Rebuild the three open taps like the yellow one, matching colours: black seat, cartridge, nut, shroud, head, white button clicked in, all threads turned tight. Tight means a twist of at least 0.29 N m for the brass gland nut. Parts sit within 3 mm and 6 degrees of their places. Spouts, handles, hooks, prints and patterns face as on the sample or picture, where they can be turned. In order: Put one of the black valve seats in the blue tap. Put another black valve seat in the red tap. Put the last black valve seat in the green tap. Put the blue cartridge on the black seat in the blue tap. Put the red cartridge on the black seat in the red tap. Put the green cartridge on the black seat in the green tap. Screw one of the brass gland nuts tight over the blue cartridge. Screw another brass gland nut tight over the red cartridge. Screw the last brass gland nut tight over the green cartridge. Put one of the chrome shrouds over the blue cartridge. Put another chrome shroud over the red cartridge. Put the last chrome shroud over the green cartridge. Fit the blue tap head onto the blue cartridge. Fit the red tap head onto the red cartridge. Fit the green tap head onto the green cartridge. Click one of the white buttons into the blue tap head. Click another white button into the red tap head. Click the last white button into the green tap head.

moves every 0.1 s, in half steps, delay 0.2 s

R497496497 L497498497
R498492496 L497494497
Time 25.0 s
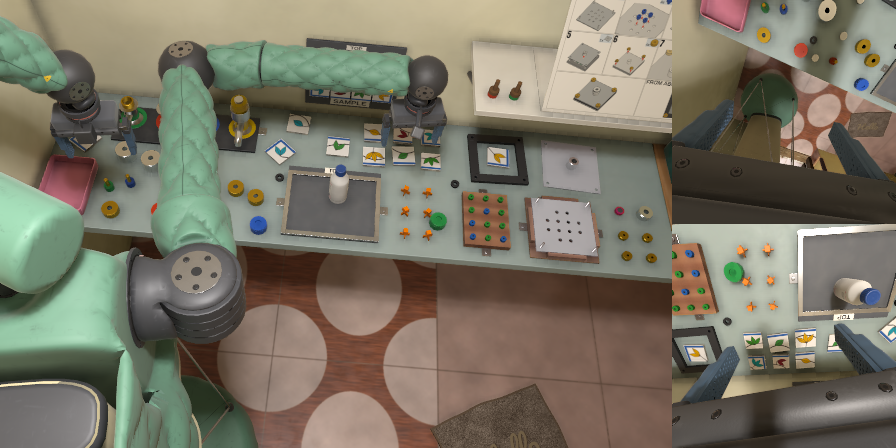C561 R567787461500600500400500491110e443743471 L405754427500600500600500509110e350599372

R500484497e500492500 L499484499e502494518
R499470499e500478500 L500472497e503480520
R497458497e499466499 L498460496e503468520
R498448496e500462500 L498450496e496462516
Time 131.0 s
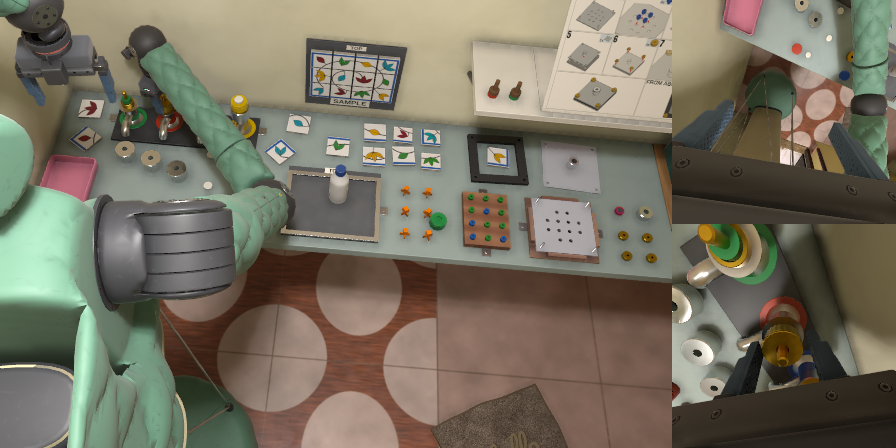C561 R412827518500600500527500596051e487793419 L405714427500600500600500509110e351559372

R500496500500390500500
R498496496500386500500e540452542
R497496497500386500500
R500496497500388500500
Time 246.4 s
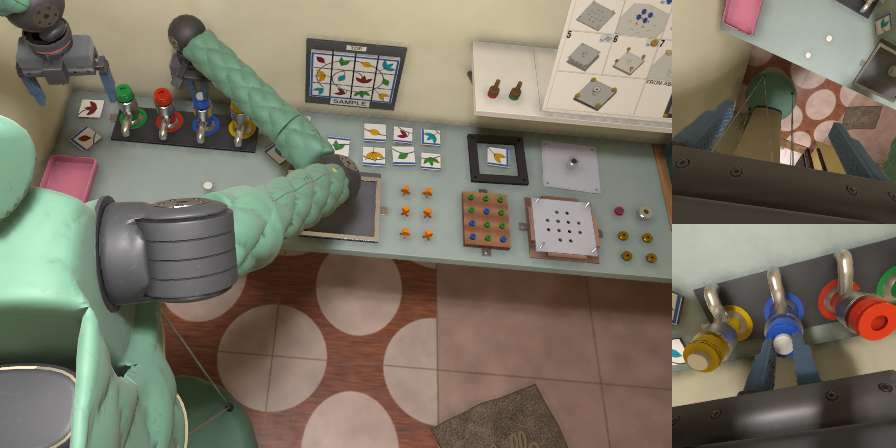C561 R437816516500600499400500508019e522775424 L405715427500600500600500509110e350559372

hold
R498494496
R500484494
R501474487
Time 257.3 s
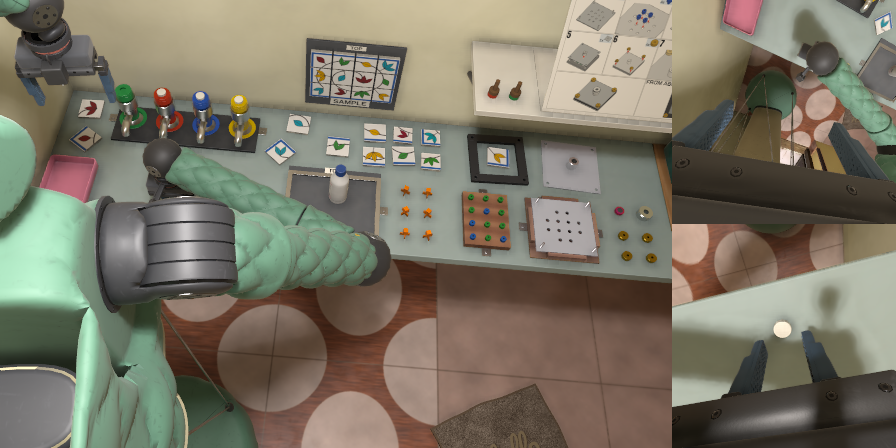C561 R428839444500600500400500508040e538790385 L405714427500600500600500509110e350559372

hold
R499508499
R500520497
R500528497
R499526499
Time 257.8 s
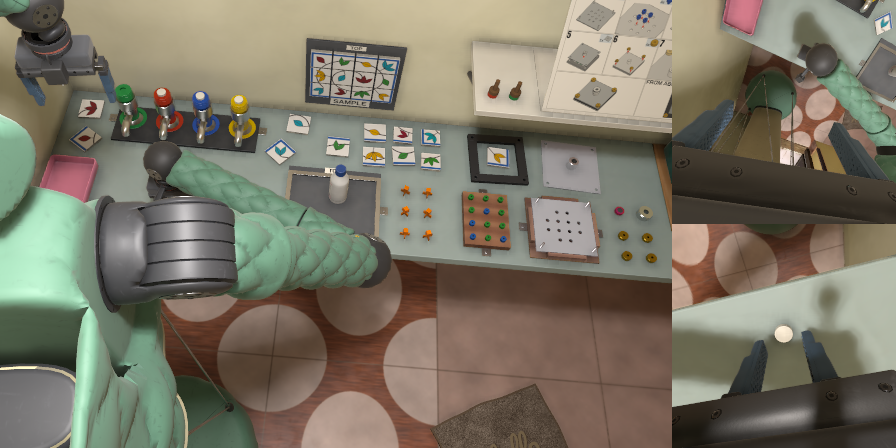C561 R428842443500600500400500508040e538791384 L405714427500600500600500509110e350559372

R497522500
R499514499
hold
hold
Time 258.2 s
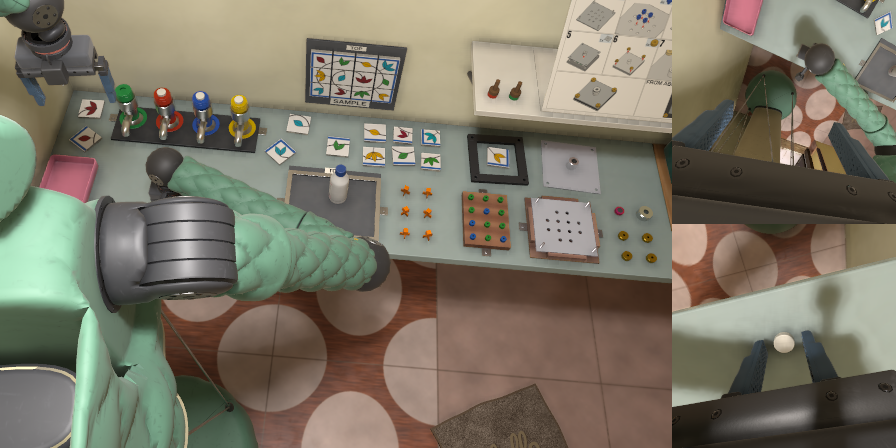C561 R428847443500600500400500508040e537792383 L405714427500600500600500509110e350559372

R499498499500500500473
hold
hold
hold
hold
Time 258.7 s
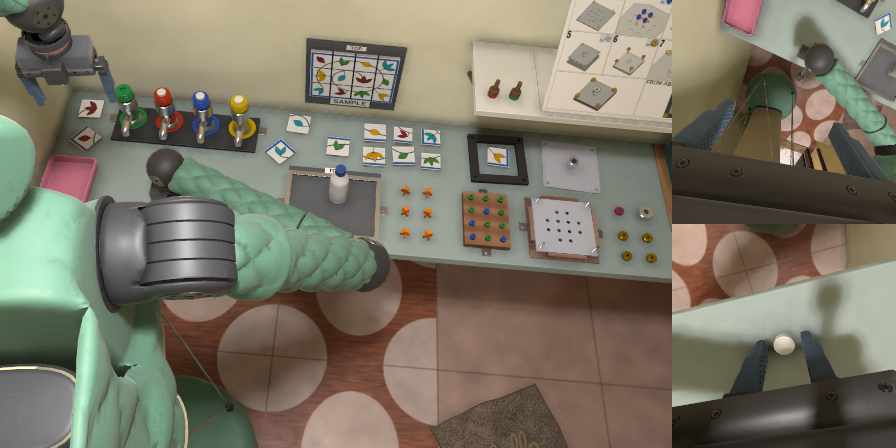C561 R428847443500600500400500508022e537792383 L405714427500600500600500509110e350559372

hold
hold
R497496497500500500490
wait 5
R499484499
R497468503
R490446516
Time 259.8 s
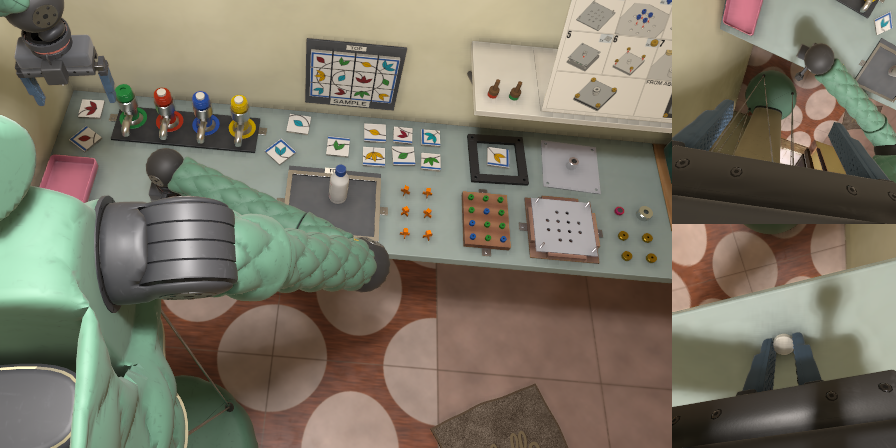C561 R428846443500600500400500508021e537792383 L405714427500600500600500509110e350559372

R482430530e484492543
R473420543e473492557
R466418556e462492566
R460436567
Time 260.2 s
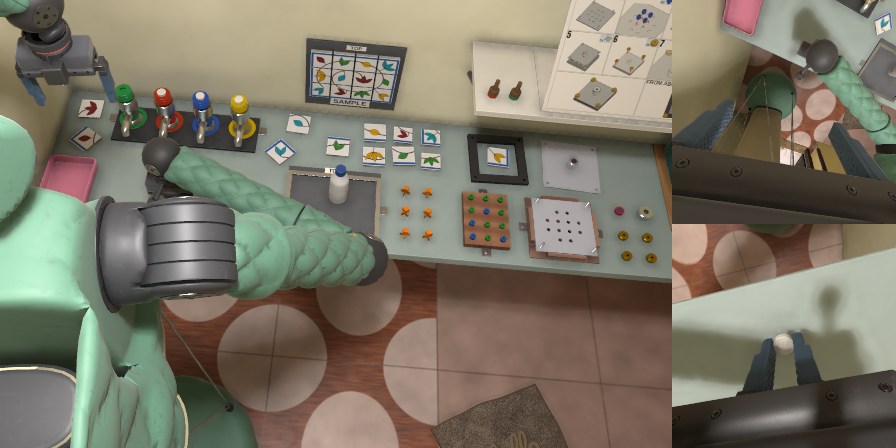C561 R425835448500600500400500508021e534790390 L405714427500600500600500509110e350559372

R455454579
R451466586
R447468590
R447472590
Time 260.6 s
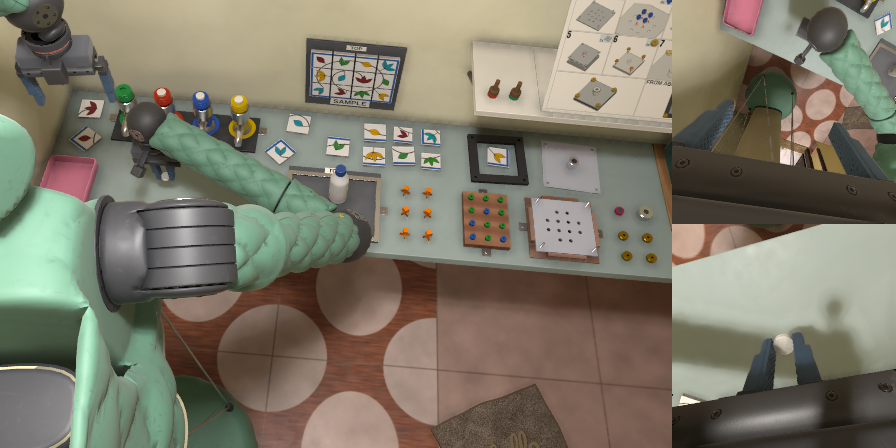C561 R417823463500600500400500508021e523790404 L405714427500600500600500509110e350559372

R447472593
R450472590
R448470592e431474569
R447472590e432470568
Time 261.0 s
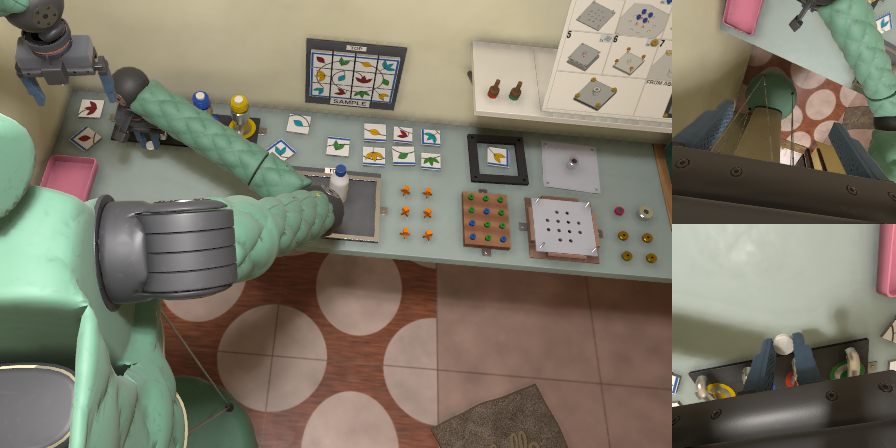C561 R406818483500600499400500508021e508787418 L405714427500600500600500509110e351558372

R447470590e428468567
R448472589e426466562
R450474587e426462560
R455482579
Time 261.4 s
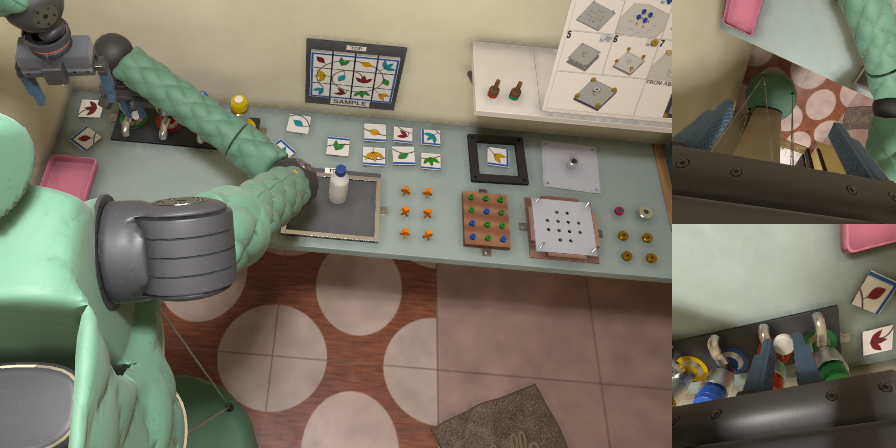C561 R396813502500600499400500508021e494781431 L405714427500600500600500509110e350559372

R463492564
R475502543
R484506526
R492506509
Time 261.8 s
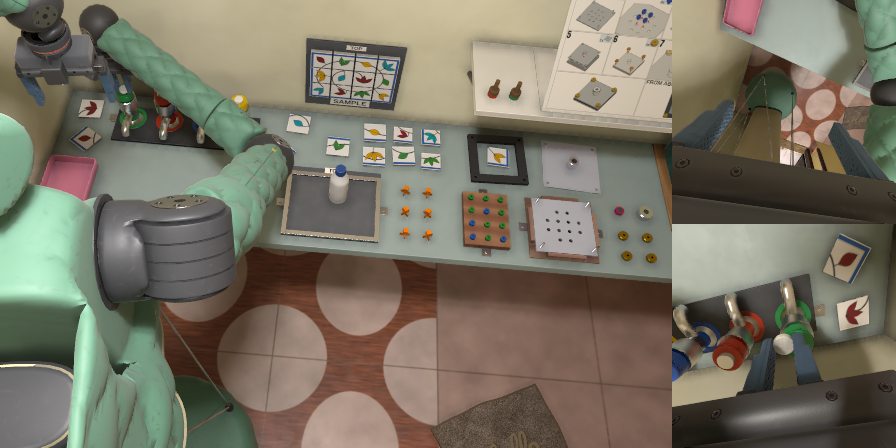C561 R387810518500600499400500508021e483775439 L405714427500600500600500509110e351558372

hold
hold
hold
hold
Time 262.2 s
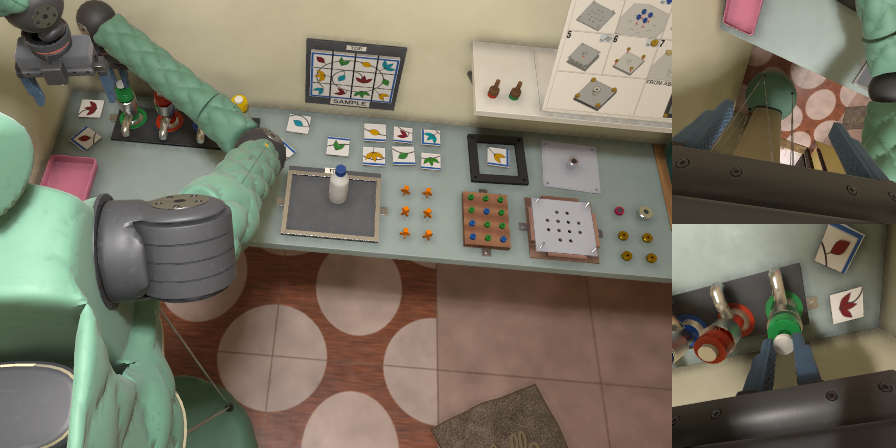C561 R386812520500600500400500508021e481775440 L405714427500600500600500509110e351558371

R499508499
R497516500
R497518497
R497512497
R500510497
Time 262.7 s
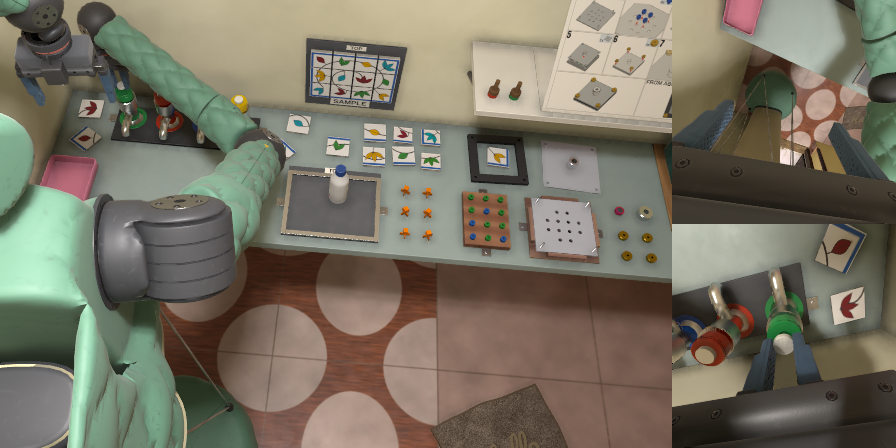C561 R386814521500600500400500508021e481776439 L405714427500600500600500509110e351558372

R500508497
R500510497
R499512499
R499518499
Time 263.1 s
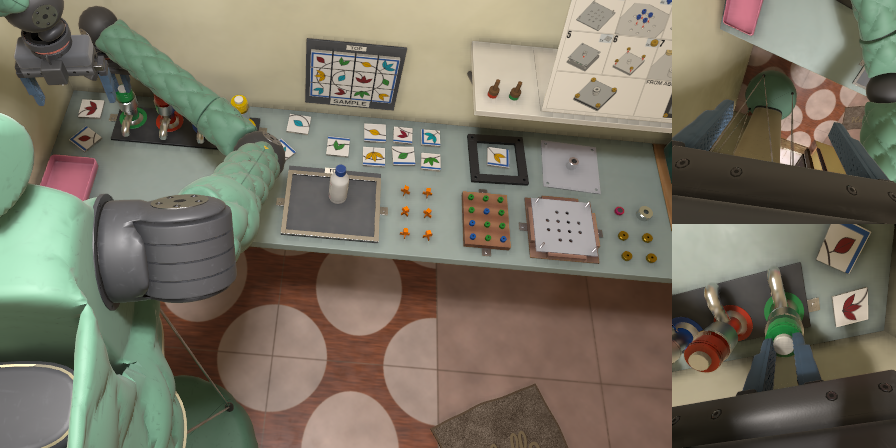C561 R386816521500600500400500508021e481776439 L405714427500600500600500509110e351558372

R500520497
R500522497
hold
hold
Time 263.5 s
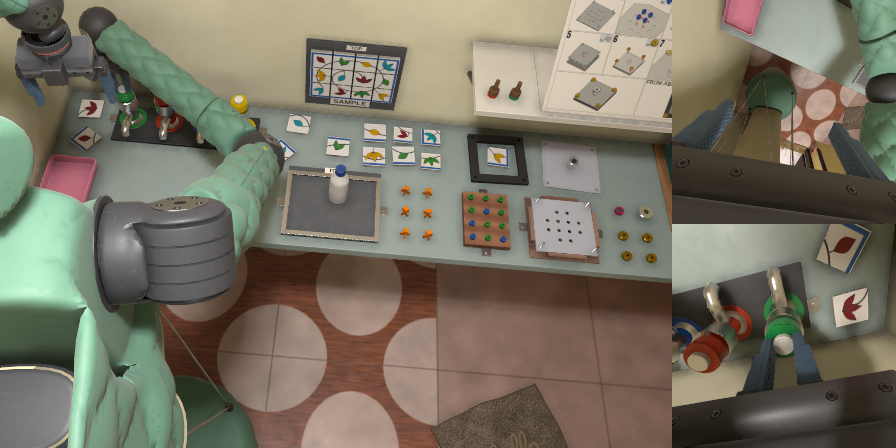C561 R386816521500600500400500508021e480776439 L405714426500600500600500509110e351559372

R500512497
R500504497
R500500497
R500498497501500501514
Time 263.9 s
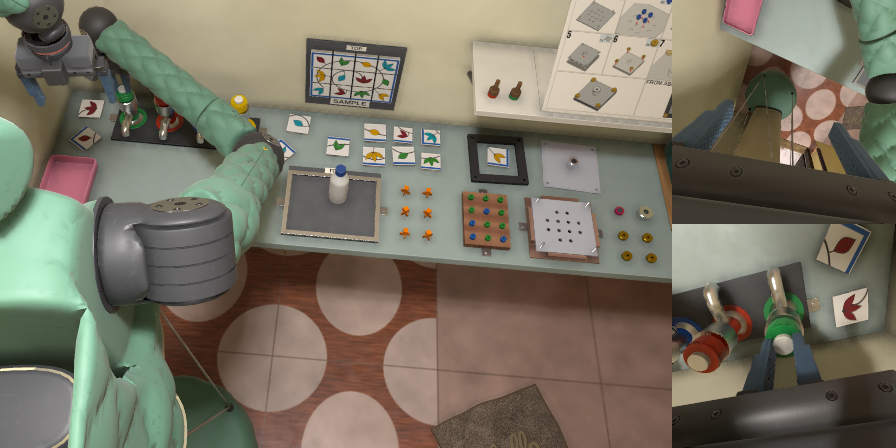C561 R386816521500600500400500508021e480776439 L405715427500600500600500509110e351559373

hold
hold
hold
R498494496
